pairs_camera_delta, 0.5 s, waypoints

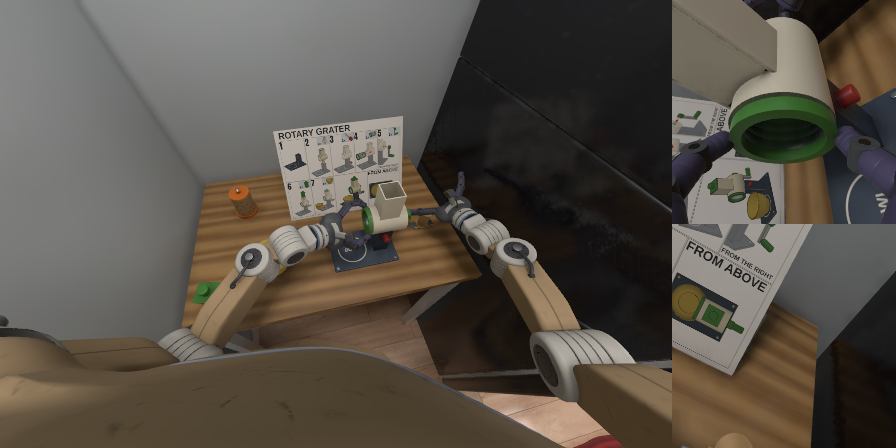R 299 -106 715, -26 -58 77, 84 -53 -13, 126, tips 0 -101 127, 0 101 129. L 79 -6 621, 77 -23 60, 15 97 18, 72, tips 0 44 146, 0 -44 147. Base. Camera 659, 0 -58 -82

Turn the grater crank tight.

R: position x=+25 y=+91 z=-79 rotation rx=+0.1 ry=+0.1 rz=+0.1 thumb thumb_x=+0 thumb_y=-2 thumb_z=-1 index index_x=+0 index_y=+1 index_z=-1 | L: position x=+0 y=+0 z=+0 rotation rx=+0.1 ry=+0.0 rz=-0.1 grip=-15 thumb thumb_x=+0 thumb_y=-16 thumb_z=-2 index index_x=+0 index_y=+22 index_z=-3 | base forward=+0 left=+0 turn_left=+0.0
